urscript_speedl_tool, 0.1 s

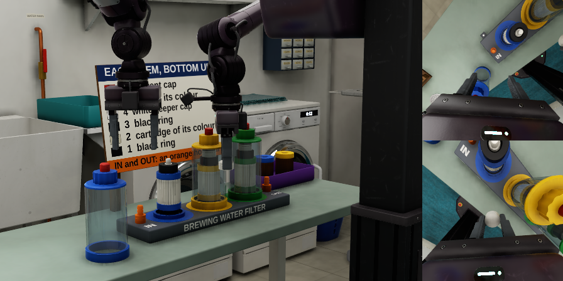R 34 282 1409, 1 100 0, -3 0 100, 32. L -161 223 1318, 1 100 1, 100 -1 -5, 70. Base. Camera 1218, 0 16 99, 100 0 0

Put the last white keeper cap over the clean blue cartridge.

speedl(in_tool([0.197, 0.030, -0.085, 0.00, 0.00, -0.35]), a=5) # right
rq_move(255) # right
speedl(in_tool([-0.184, -0.106, -0.020, -0.01, 0.01, -0.35]), a=5) # left
rq_move(93) # left
set_base([0.000, 0.000, 0.00])
